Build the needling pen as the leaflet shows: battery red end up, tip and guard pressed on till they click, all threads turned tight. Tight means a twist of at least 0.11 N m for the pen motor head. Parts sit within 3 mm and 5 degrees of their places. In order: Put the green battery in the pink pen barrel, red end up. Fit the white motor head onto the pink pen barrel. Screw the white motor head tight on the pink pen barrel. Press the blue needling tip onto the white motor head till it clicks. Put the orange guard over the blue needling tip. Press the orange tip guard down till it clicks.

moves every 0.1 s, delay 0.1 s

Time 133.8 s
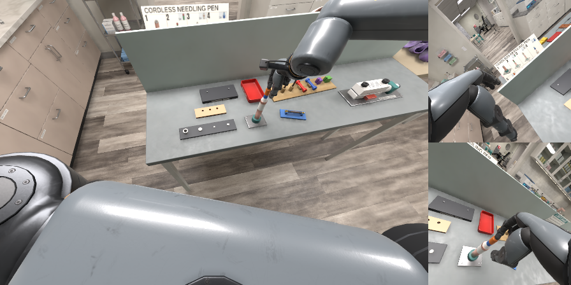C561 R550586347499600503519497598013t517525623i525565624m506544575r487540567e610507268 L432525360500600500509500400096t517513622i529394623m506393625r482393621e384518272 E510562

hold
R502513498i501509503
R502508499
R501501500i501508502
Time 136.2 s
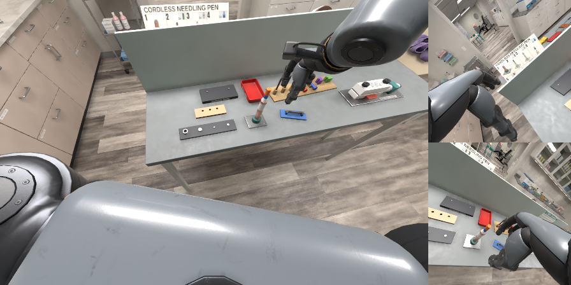C561 R551569327500600500519500598031t517514623i526579625m506544575r487540567e617506248 L432525360500600500509500400096t517513622i529394623m506393625r482393621e383518271 E510562

done
